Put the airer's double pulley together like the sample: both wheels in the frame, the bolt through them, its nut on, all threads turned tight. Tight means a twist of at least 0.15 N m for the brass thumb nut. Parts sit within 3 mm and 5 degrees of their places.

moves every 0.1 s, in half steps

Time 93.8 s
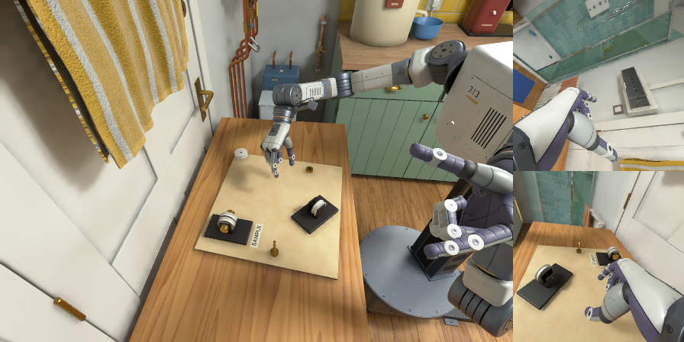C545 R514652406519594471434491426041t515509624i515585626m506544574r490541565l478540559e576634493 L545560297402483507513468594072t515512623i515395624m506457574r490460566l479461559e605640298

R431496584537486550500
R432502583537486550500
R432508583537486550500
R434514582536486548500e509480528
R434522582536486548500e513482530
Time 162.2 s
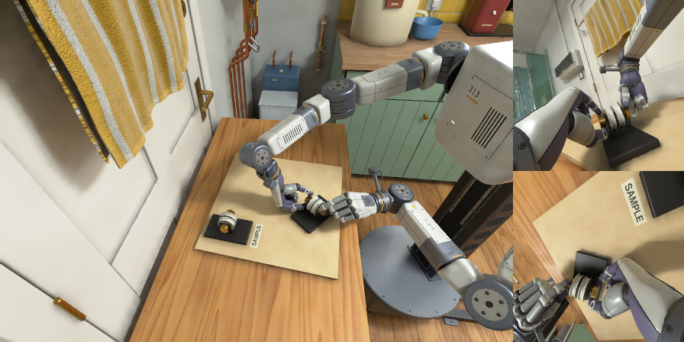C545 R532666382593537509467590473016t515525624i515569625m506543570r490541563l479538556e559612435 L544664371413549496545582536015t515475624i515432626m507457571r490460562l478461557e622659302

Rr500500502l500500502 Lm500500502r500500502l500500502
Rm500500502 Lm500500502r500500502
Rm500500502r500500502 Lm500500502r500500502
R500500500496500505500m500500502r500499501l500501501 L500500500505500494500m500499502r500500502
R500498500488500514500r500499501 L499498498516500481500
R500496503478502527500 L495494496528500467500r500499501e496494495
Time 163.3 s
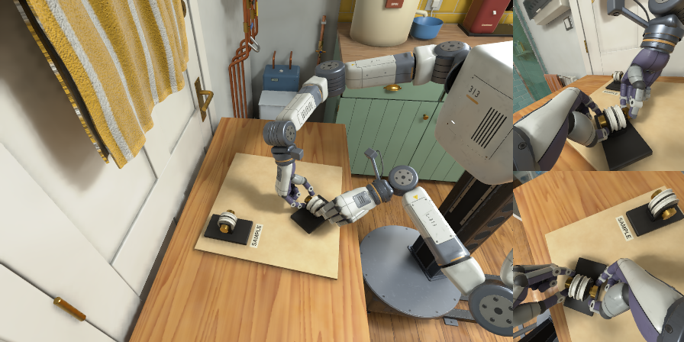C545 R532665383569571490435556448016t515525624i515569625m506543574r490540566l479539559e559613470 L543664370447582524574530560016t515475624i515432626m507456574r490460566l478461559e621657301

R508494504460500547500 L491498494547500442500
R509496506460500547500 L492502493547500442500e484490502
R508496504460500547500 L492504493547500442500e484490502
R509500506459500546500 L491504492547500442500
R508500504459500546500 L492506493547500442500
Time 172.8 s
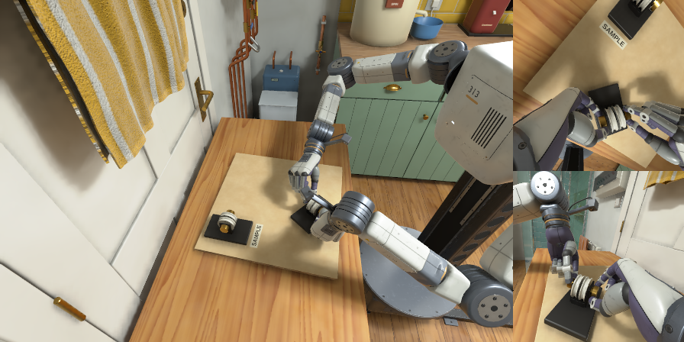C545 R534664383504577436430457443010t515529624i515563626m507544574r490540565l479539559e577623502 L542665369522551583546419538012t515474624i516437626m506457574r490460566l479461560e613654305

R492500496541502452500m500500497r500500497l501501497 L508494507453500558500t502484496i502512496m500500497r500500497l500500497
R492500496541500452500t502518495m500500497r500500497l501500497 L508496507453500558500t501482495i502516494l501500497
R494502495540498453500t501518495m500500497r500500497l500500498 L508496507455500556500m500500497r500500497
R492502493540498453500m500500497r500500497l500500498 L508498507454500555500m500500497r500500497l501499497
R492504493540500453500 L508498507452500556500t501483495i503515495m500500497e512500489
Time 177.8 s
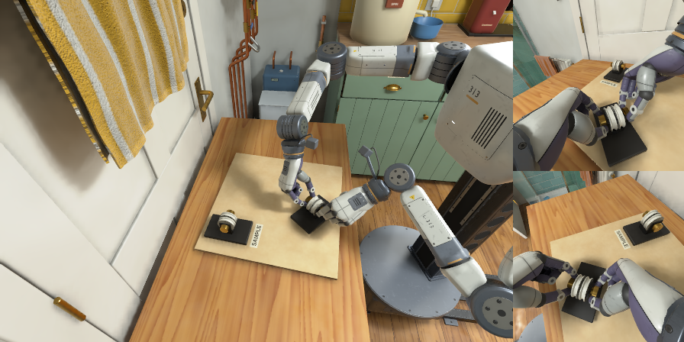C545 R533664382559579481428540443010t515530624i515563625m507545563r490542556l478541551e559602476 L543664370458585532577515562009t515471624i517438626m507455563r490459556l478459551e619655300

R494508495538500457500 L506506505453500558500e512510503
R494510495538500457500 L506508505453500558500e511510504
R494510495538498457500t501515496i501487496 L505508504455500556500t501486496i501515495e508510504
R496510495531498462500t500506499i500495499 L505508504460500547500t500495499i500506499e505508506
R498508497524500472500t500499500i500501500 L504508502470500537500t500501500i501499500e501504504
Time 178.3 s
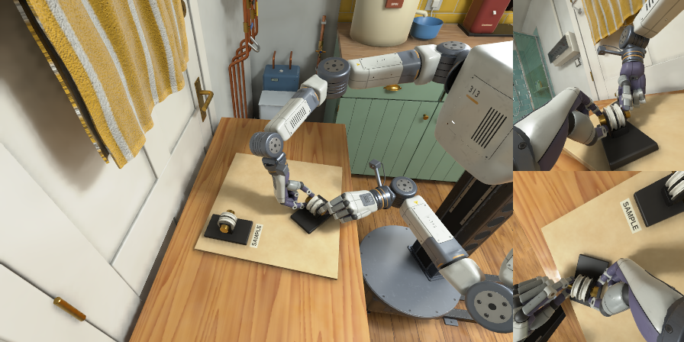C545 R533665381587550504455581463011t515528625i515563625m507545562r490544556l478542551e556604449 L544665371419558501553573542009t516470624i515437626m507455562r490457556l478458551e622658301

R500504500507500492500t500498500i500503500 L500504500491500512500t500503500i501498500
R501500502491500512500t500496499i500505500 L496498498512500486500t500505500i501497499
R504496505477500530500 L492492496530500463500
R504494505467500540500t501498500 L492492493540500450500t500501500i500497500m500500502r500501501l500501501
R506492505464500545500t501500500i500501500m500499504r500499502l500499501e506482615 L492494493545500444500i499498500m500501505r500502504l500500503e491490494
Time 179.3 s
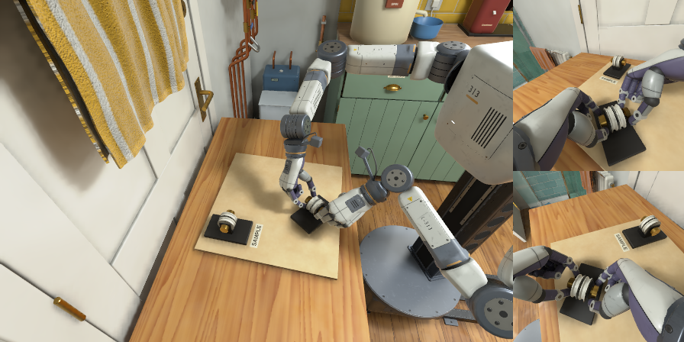C545 R533665382554581478427533440017t515524624i516569625m507543571r490541563l479540557e561602483 L543665370464586537578506563016t515475624i515431626m507456571r490459561l478460555e619655300

R506500505464502545500r500500502l500500502 L492502493547500442500m500500502r500501503
R508500507462502543500i499500500r500500502l500500501 L491502494547502442500r500500502
R509500506461500544500 L491504494547502442500r500500502l501500501
R508502504461498544500 L494506495547500442500
R508502504461498544500 L495508496547500442500l501501501
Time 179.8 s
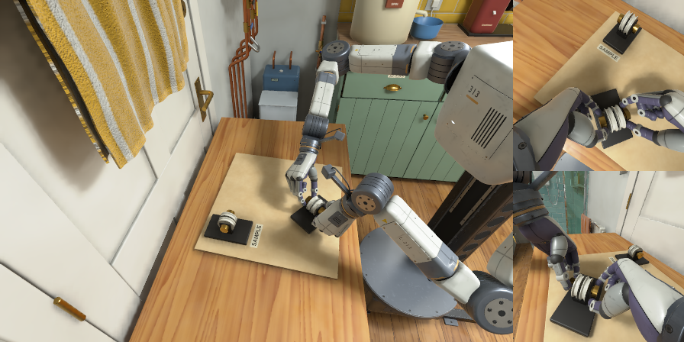C545 R534665382521585451423483438017t515525624i515569625m507544574r490540566l478539559e570611498 L542665369505571570565444552016t515475624i515432626m507456573r490459564l478460557e615654303

R506504505462500543500t500504500i500495500 L496510495546500445500t500495500i500505500m500500502r500500502l500501502
R505504506469502538500t500505500i500494500 L496508498538500454500l500501502
R502506506477502530500i500494500 L498506497529500466500t501500500i500506500
R498504501494502509500t500504500i500499500 L499502498509500488500t500501500i500506500
R495500496510500487500t500504499i501493498r500500499 L502498499486500515500t500496499i500504499
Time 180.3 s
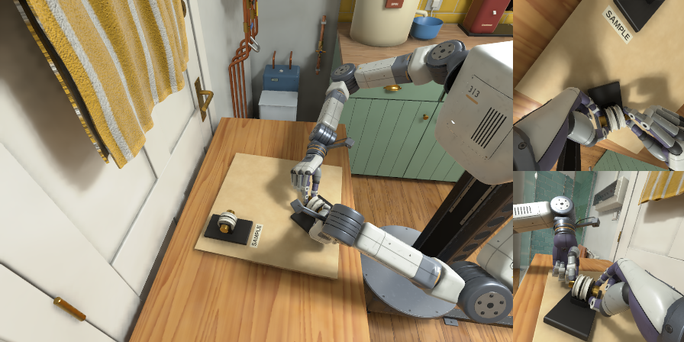C545 R534665383496572431435446447011t515529624i515566626m507544574r490540566l478539559e584633504 L542665369527539588535411528012t515474625i515437626m507456575r490459566l478461560e612654307

R494498495523500470500t501510497i503486496m500500497r500500497l501500498 L504492502469500538500t500488497i501508497m500500498r500500498l501500498
R494498495531500462500t502516495i503481494e432390473 L505492504458500551500t501481495i502513495m500500497r500500497
R494498495538500457500i502484495m500500497r500500497l501500497e432380459 L506492505454500555500t502481494i503516494m500500497l501499497
R492500496541500454500t502517495i502484495m500500497r500500497e440388450 L506494505452500556500t501482495m500500497r500500497
R490500497541500454500m500500497r500500497l501500498e452416443 L506496505452500556500m500500497r500500497l501500497e514496479
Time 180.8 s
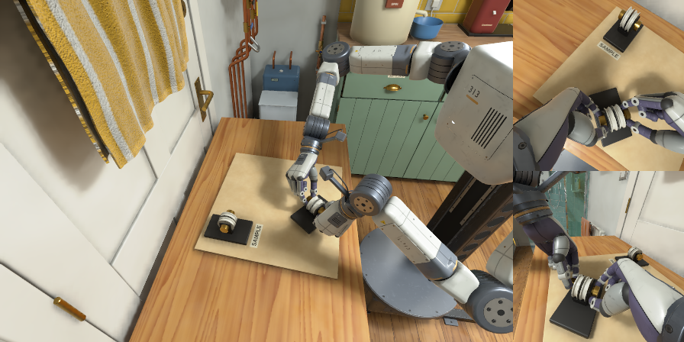C545 R534665382522585451423484438010t515529624i515562625m507544570r490540562l479539556e569608496 L542665369504573569566446553009t515471624i516438625m507456571r490460563l479460557e615654302

R491500494538500454500m500500497r500500497l500500498e462448439 L508498507453500558500m500500497r500500497l500500498e516496481
R492502493538500454500e468468437 L509498508453500558500m500500497r500500497l500500498
R492504493538500454500t501518495m500500497r500500497l500500498e470484430 L509500506455500556500m500500497r500499497l500500498
R492504493538500454500e472490423 L508502507454500555500
R492504493538500454500t501517495m500500497r500501498l500501498e475496416 L508504507452500556500m500500497r500499498l500499498
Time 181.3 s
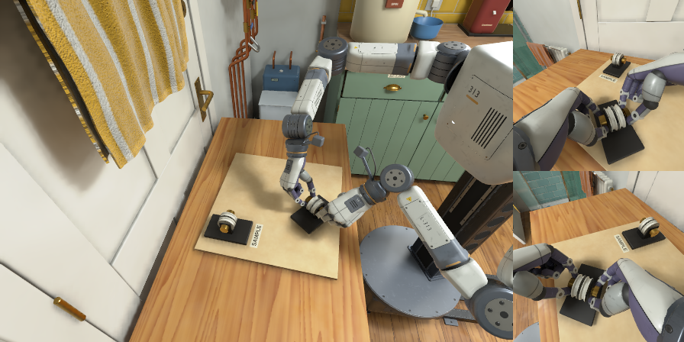C545 R533665382556580479427535441010t516528624i516562625m507544565r490540558l479540553e560600479 L543664370463586536578508563009t516471624i516438625m507456567r490459558l479460553e618654299

R494506495536500455500e478498411 L508506507452500556500
R494506495536500455500 L506508505453500558500
R494508495539500456500m499501499r499501499l500501499 L506508505453500558500i502517494m500499498r500499498l500499499
R495508496538500457500t501515496i502488496 L506510505455500556500t500487497i502514496r500499499
R495508496532500463500t501506499i501495499m501500500r500500499 L505510504460500547500t500495499i501505499m499500500e502506506
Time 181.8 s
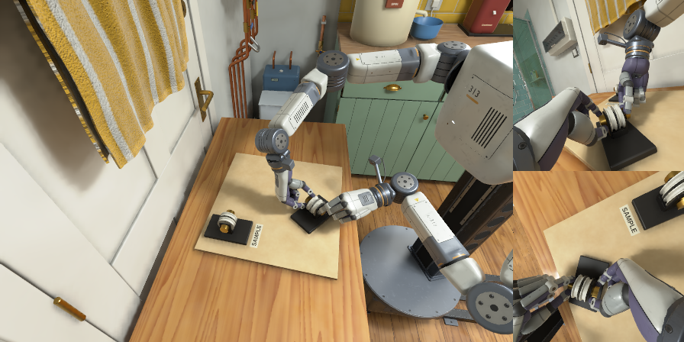C545 R533665381583556501449576459010t515528624i516562625m506545563r490542557l478541551e556602454 L544664370424565505559566547009t516471624i515437625m507455563r490458556l478459551e622657301

R496506498524500472500t501499500i500501500m501499501r501499501l500499501 L502508503469500536500t500501500i501499500m500501501r500501501l500501501
R498502501508498491500t501497500i500503500 L500504500490500510500t500504500i500498500
R501498502491500512500t501496500i500505500 L496500498512500486500i500498500
R504494505476500531500 L495494496531498464500t500503500
R505494506467500540500e499472608 L492494496540498450500t500501500e494492495
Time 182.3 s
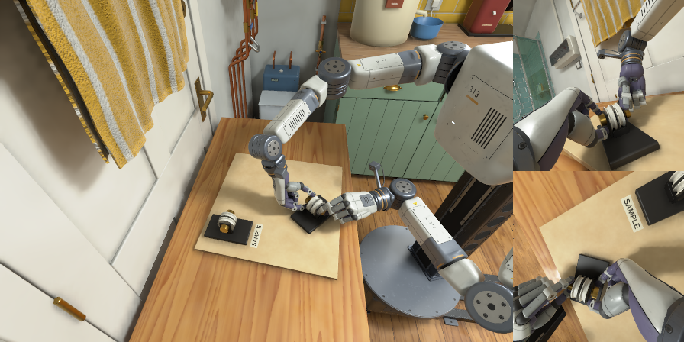C545 R533666381584554502451578461017t515524625i516566625m507544564r491541558l478540552e556602452 L544665370422562503556569546014t516474624i516434626m507456564r490459557l478460552e622658301

R504492505464500545500t500500499 L492494493545500444500i500498499m500500505r500500503l501500502e490488493
R505494504462500543500t500501500i500501500m499500504r500499502l501499502 L491494492547500442500t499500500m500500506r500501504l501502503e488488491
R505494504462500546500i499501500m499500506r499501505l501498503 L491496492547500442500i499498500m499500506l501501505e489490496
R508496507461502544500i499501500m499499507r499501505l501499505 L492498493547500442500m499500505r500500502e488488497
R508496507461502544500m500500502r500499503 L492500493547500442500m500500502r500500502e487490500
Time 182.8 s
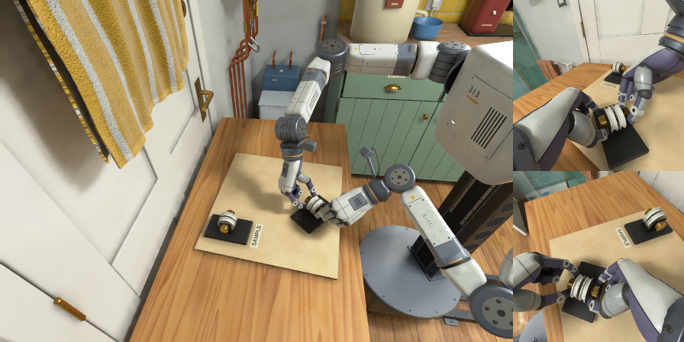C545 R533665382557580481428538442017t516524625i515568625m506543570r490541562l479539556e559599478 L543665370459585533577512562016t515475624i515431626m506457571r490460561l479461557e619655300

R508498507461500544500m500500502r500499503l500500503 L492502493547500442500m500500502r500500502l500500502e486490501
R506498505462500546500m500500502r500500502 L492502493547500442500r500500502
R506500505464500545500m500500502r500500502 L492504493547500442500r500500502
R508500504462500543500m500500502l500500501 L494506495547500442500
R510502503462500543500m500500502r500500501e548592557 L494506495547500442500
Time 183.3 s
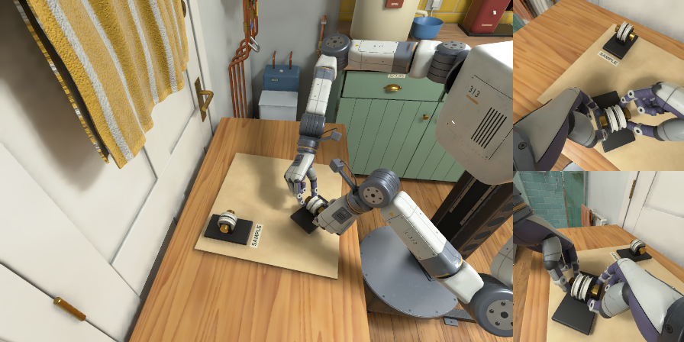C545 R534665382524585453423488438017t516524625i515569625m506543572r490540565l479538559e567604495 L542665369501574567567450555016t515475624i515431626m506457573r490460564l478461559e616654302

R508502504462500543500m500501502e562626553 L494506495546500445500
R505504506465500544500t499505500i500496500 L495508496545500446500t500497500i500505500m500500501r500500501l500500501
R502504506469500538500t499506500i500499500 L496508498538502454500t500496500i500506500
R501504504476502531500t500502500i500499500 L496506498531502464500t500496500i500506500
R500504503484502519500t501507498i501492498m500500499r500500499 L499504498519500478500t500501500i500507500
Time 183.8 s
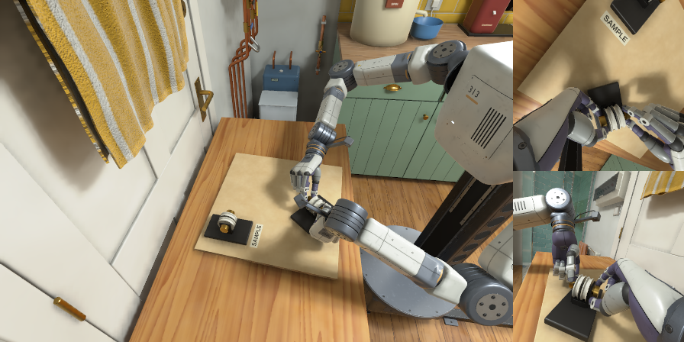C545 R535665382497573431434447447013t514528625i515568626m507544574r490540566l478539559e583632504 L542665369527540588537412529011t515473624i515436626m506457574r490460565l478461560e612654307

Rt501508498i501490498m500500497r500500498l501501498 Lt500498500i500504499
Rt501509498i501490498r500500497 L500502500500500497500t501491498i501509497m500500499r500500499l501500499
Rt501509498m500500497r500500497l501500497 Lt502483496i503513495m500500497r500500497l501500497
Rt501508498i501494499m500500497r500500497l500500497 L500500500t502481494i503516494
Rm500500497r500500497 Lm500500497r500500497l501500497
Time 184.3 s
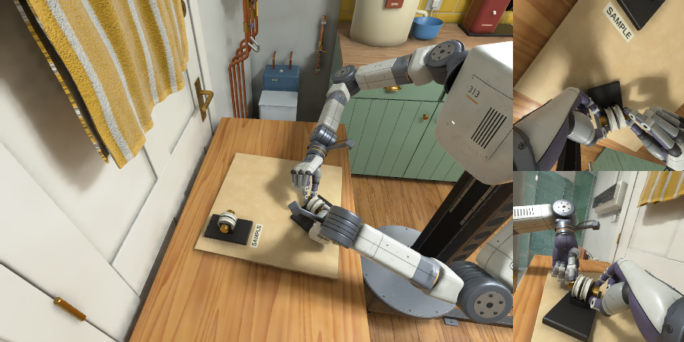C545 R534665383494570429436443449010t515529624i515565625m507544570r490540562l479539556e585635504 L542666369529536589532409526009t515472624i516439625m506457571r491460563l479461557e611654307

Rm500500497r500500497l500500498 Lt502482495i502517494m500500497r500500497l501500497
Ri501493498m500500497r500500497l501501498 Lm500500497
R499502498 Lm500500497r500500497l500500498
Rt500507498m500500497r500501498l500501498
R500502500 Lm500500497r499499497l500500498
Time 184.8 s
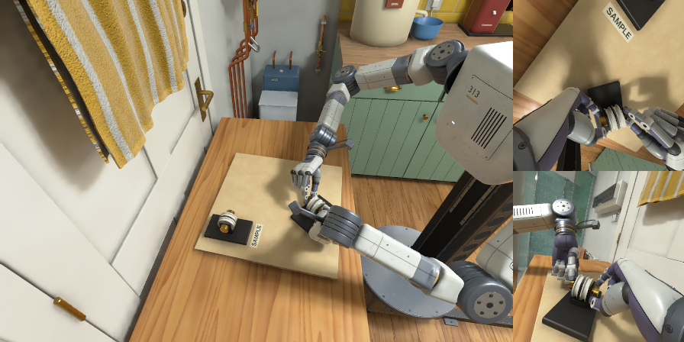C545 R534665382494570429436443449010t515529624i515565625m507544566r491540558l479540553e585635504 L542665369529536589532409526009t515472624i515439625m507456567r491460559l479461554e611654307

hold
Rm500501499r499501499l500501499 Lm500500497l500499498
R499500498502500496500 L500500500496500505500
R498500497510500487500 L500498500486500518500m500499498r500498499l500499499
R496498495519500476500 L503494500474500532500
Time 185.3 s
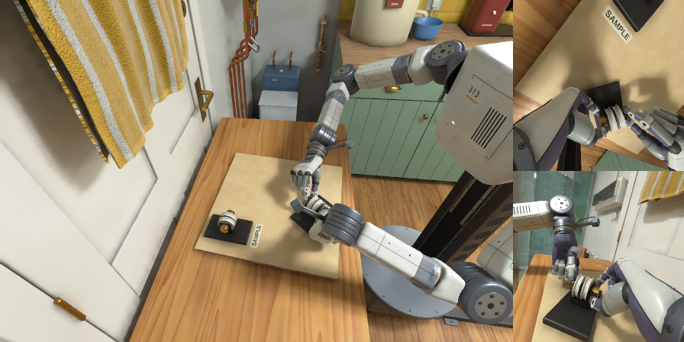C545 R534665382497572431434446447010t515530624i515565625m507545563r490541557l478541552e583633503 L542665369527541587537412530009t515472624i515439625m507456563r490459557l478460552e612654307

R494498495529500466500e433394480 L504492502460500547500
R494498495536500458500e426374465 L505492504452500556500r500499499l500499499
R494498495539500456500e432372453 L506494505450500560500
R492500496538500454500t502507499r500501500e445396444 L508496507452500559500
R491500494540500453500t502507498i501493498 L508496507452500559500
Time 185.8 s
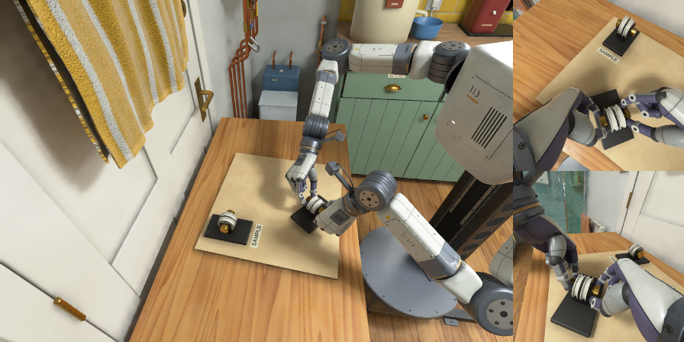C545 R534665382524585454422488438010t515530624i515565625m507545563r490542557l478541552e567605495 L543665369498577564570455556010t515472624i515439625m507455563r490457556l478458551e616653301

R492500493535500456500t501505499i501496499 L508498507454500555500t501489497i502510497
R495500494530498463500t499501500i500499500r500499500 L506500505460500547500t500498500i500502500
R498500497518500477500t499499500i500502500 L505500504477500530500t500502500i500498500
R500498500500500500500t499498499i499504500 L500502500500500500500t499504500i499497500e499496496
R502498503484500519500i500503500 L495504496522500473500i500497500e492492499
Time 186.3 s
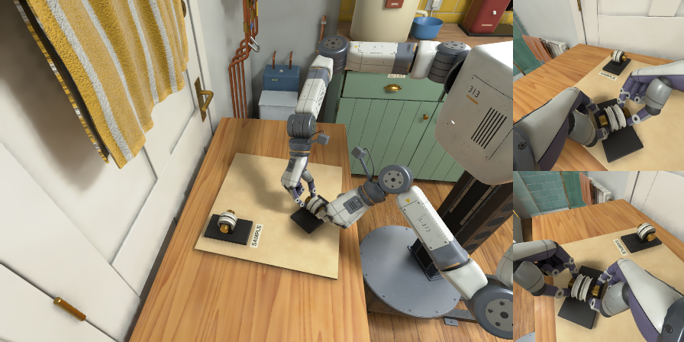C545 R533665382545584470424519438013t514527624i515566625m507545563r490541557l478541551e562600485 L543665370473586544578493562014t515475625i515437626m507455563r490457555l478458551e618654300

R505500506472500536500t500499500i500501500 L490504493538498454500t500503500i500498500
R506500505465500544500 L491506494545500444500t500499500i500497500m500501504r500502504l501502502
R511500504461500544500t500499500m500499503r500500502l500499501 L491504494550500440500i500497500r500501503l501502505
R511500504462498543500t501499500i500501500m500499505r500499504e552600556 L492506493550500440500m500502505r500502507l500501504
R508502504462500543500m500499507l500498505e567630550 L492506493548500441500m500500506r500500504l500501503
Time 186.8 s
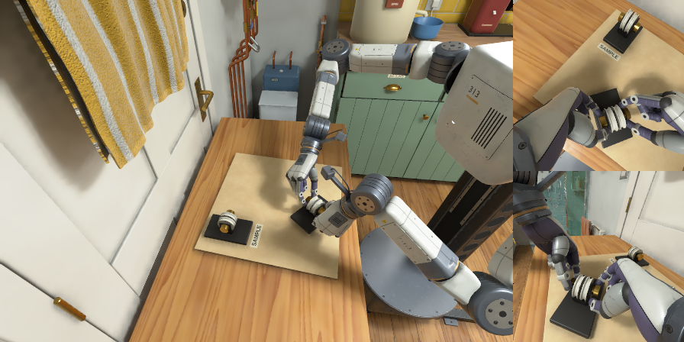C545 R534665382516583446425474439015t514526624i515568625m507544566r490541559l478541552e571611498 L542665369509567574560437549016t515476625i515432626m507457567r490459560l478460554e615654302

R505504506464500542500 L495506496546500445500r500500503l500500502
R505504506469500536500r500500502 L496506498538500454500t500499500r500500502
R504504505478502527500t500499500r500500502l501500502 L498506497529500466500m500500502l501500502
R500502503488502514500r500500502 L499502498516500481500m500500502r500500502
Rt501501500m499500503r500500504l501500503 Lr500500502l500500502
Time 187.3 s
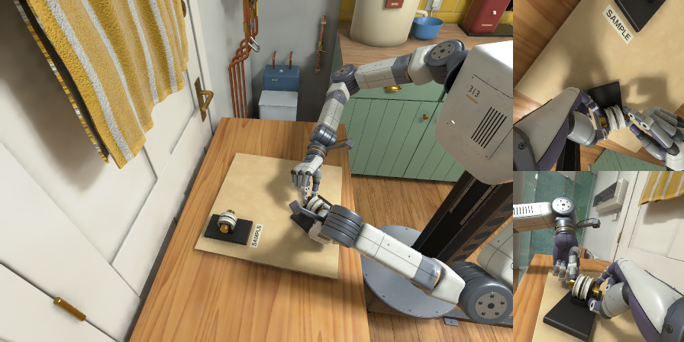C545 R535665382495571430436444448016t515525624i515569625m507543571r490540562l478539557e585635504 L542665369528537589533410527015t515475625i515432626m507457572r490459564l479461557e611653307

R497500500498500501500t501506499i501495499m499500501r500500502l500500501 Lm499500502l500500502
Rt501510498i501491498m500500497r500501498l500500498 Lr500501501
Rt500498501i499501501m500500502r500500501l500500501
Rm500500502
Rt499500500i499500500m500500503 Lt500499500i500501500
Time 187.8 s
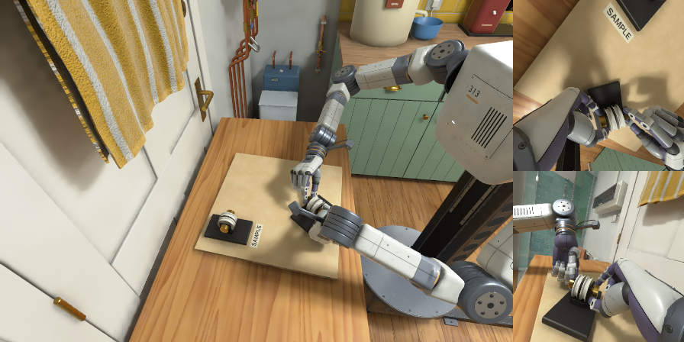C545 R534665382494570429437442448014t515527624i515568626m506543573r490540565l479539559e585635504 L542665369528536589532409526015t515475625i515432626m506457574r490460566l479461559e611653307

R502498499t499500500i500499500
Rt500506500i500495500 L502500499t500495500i500506500
Rt500504500 Lt500495500i500506500
Rt500505500i500495500 Lt500498500i500507500
R499498498t501507498i501491498l500500499 Lt500497499i500504499
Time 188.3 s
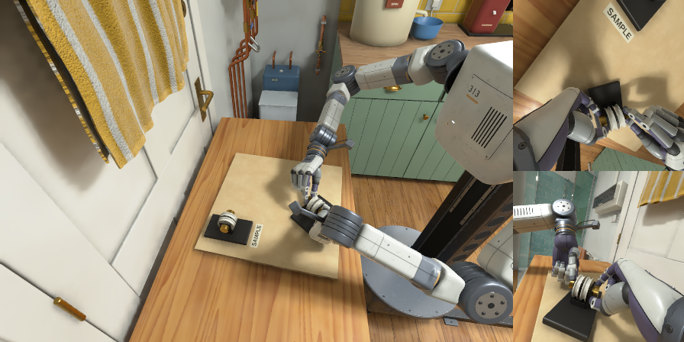C545 R534665382494570429436443448010t514529625i515566626m506543574r490540566l479539560e585635504 L542665369528536589532409526011t516472625i515436626m506457574r490460566l479461559e611653307

Rt502519494i503480493m500500498r500500497l500500497 Lt501485495i502516494m500500498r500500499l500500499
Rt503522492i504478491m500500497l501500497 Lt502472490i504526489m500500497r500500497l500500497
Rt502515495i502487495m500500497r500500497 L500500500498500504500t503467486i506531485l501500497
Ri502487496m500500497r500500497l501501497 L498496501491500512500m500500497r500500497
Rt503518494i503483495m500500497 L498492504484502522500t501467486m501500497r500500497l501499498
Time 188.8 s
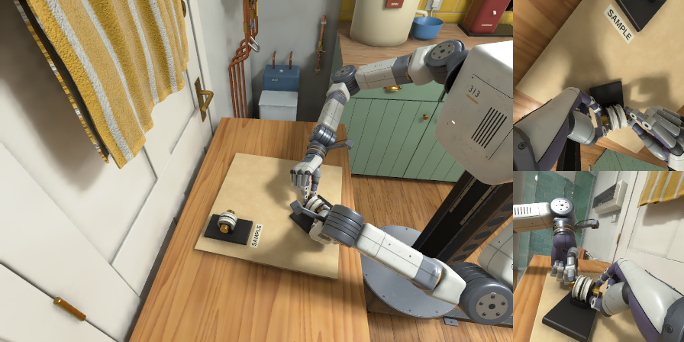C545 R534665382494570429436443449009t514530624i515564625m507543570r490540562l479539556e585635504 L542665369527539588535411529008t515470624i518438626m506457571r490460563l479461556e612653307

R503500498t503522493i503480493m500500497r500500497l500500498 L504494502477502530500t504468487m501500497l500500498
Rt504523492i504478492m500500497r500500497l500500498 L506494501472500536500m500500497r500500497l500500498
Rt503522493i503480493m500500497l500500498 L506494501469500538500m500500497r500500497l500500498
Rt504525491i504477491m500500497r500501498l500501498 L506494501469500538500
Rt504528489i505474489m500500497 L505494504469500538500t506468487m500500497r499499498l500499498
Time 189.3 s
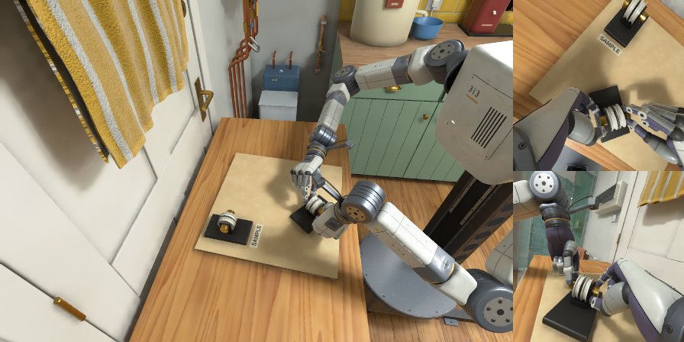C545 R534665382494570429436442449008t514530624i515563625m507543565r490540558l479540553e585635503 L542665369512565575559434547008t514470624i516438625m507457566r491460558l479460553e614653303

Rt505531487i506471487m500501498r500501499l500501499 L505496504471500534500
Rr499501499l500501499 L504498502478500527500
Rm500502499 L504498502486500518500m500499498r500499499l500499499
Rm500501499r500501499
L502500499497500502500
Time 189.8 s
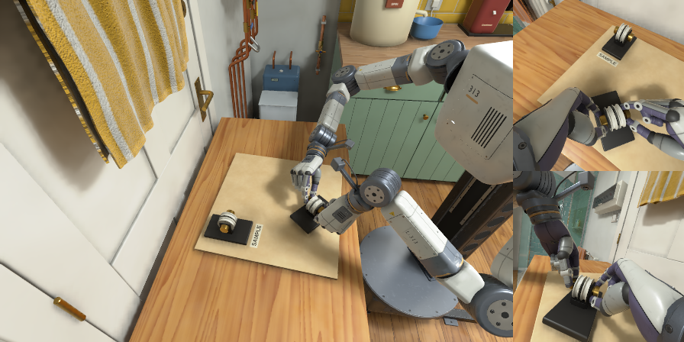C545 R534665382494570429436442449009t514531624i515563625m507545563r490542557l478541551e585635503 L543664369497577563570457556008t515470624i516438625m507456563r490459557l478459551e616653301

Lr500498499
Rr499501499
hold
L503500500493500510500
L504498502482500523500e503498490
L505498504471498534500
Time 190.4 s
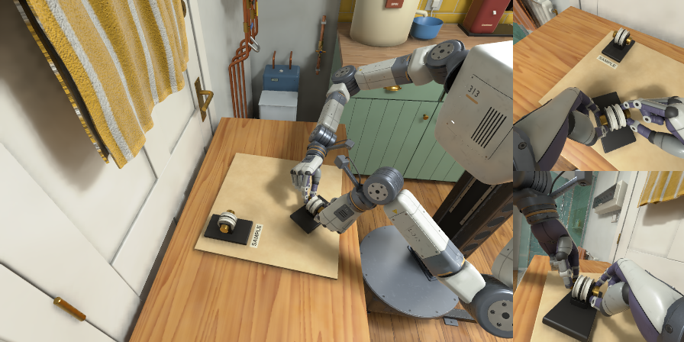C545 R534665382494570429436442449009t514531624i515563625m507545562r489543556l478542551e585635503 L543664369491580559573465558008t515470624i516438625m507456563r490457556l478459551e617653300

L506500505466498541500
L506500505467500540500
L506500505472500533500
L504500502481500522500
hold
